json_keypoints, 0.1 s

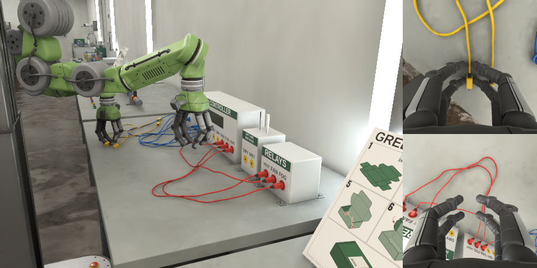R 435 -434 146, 0 1 -100, -62 78 0, 22, tips 18 -19 147, 18 19 146, -18 19 147, -18 -19 146. L 256 78 15, 0 0 -100, 80 -60 0, 10, tips 18 11 147, 18 -15 146, -18 -14 147, -18 13 147. Base. Camera 122 -1333 454, 34 90 -29, 94 -35 0
{"right": {"points": [434.4, -434.1, 265.6, 447.8, -450.1, 145.5, 421.3, -416.9, 145.6], "thumb": [18.4, -19.0, 146.6], "index": [18.4, 19.5, 146.4], "middle": [-18.4, 19.0, 146.6], "ring": [-18.4, -19.1, 146.3]}, "left": {"points": [255.4, 78.0, 135.3, 267.4, 69.0, 15.3, 243.7, 86.8, 15.2], "thumb": [18.4, 11.0, 146.6], "index": [18.4, -14.6, 146.4], "middle": [-18.4, -13.6, 146.9], "ring": [-18.4, 13.3, 147.0]}, "base": [0.0, 0.0, 0.000]}

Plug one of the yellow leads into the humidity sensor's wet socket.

{"right": {"points": [434.5, -434.2, 265.5, 448.1, -450.2, 145.4, 421.4, -416.7, 145.6], "thumb": [18.4, -19.1, 147.4], "index": [18.4, 19.7, 146.2], "middle": [-18.4, 18.6, 146.6], "ring": [-18.4, -18.6, 146.3]}, "left": {"points": [255.5, 78.0, 135.2, 263.8, 71.8, 15.2, 247.3, 84.1, 15.2], "thumb": [18.4, 6.0, 146.6], "index": [18.4, -9.6, 146.4], "middle": [-18.4, -13.1, 146.4], "ring": [-18.4, 12.6, 146.9]}, "base": [0.0, 0.2, 0.000]}
